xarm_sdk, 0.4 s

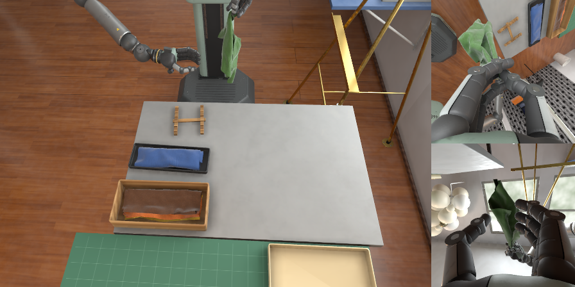R 497 -41 916, 17 98 -9, -99 17 1, 40, tips 0 -30 145, 23 28 146, 0 28 147, -23 28 147. L 512 126 1181, 28 -40 -87, 81 -39 44, 0, tips 0 3 143, 23 8 143, 0 -9 150, -23 7 143. Base. Camera 1513 134 1870, -54 -6 -84, -5 100 -4
right.set_servo_cartesian([497.2, -41.5, 915.9, 174.7, 85.1, -105.2])
right.set_gripper_position(272)
right.move_thumb(0.0, -29.8, 144.5)
right.move_index(23.0, 28.1, 146.3)
right.move_middle(0.0, 28.2, 146.6)
right.move_ring(-23.0, 28.0, 146.6)
left.set_servo_cartesian([512.2, 126.3, 1181.1, 153.0, 12.5, 58.2])
left.set_gripper_position(0)
left.move_thumb(0.0, 3.4, 143.0)
left.move_index(23.0, 7.6, 142.8)
left.move_middle(0.0, -9.4, 149.8)
left.move_ring(-23.0, 6.8, 143.0)
base.move(0.0, 0.0, 0.0)

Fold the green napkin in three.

right.set_servo_cartesian([497.1, -41.3, 916.0, 174.8, 85.1, -105.1])
right.set_gripper_position(276)
right.move_thumb(0.0, -30.4, 144.5)
right.move_index(23.0, 27.9, 146.4)
right.move_middle(0.0, 28.5, 146.7)
right.move_ring(-23.0, 27.9, 146.7)
left.move_thumb(0.0, -8.3, 137.1)
left.move_index(23.0, 7.9, 142.6)
left.move_middle(0.0, 7.7, 142.5)
left.move_ring(-23.0, 7.1, 142.8)
base.move(0.1, 0.2, 0.0)
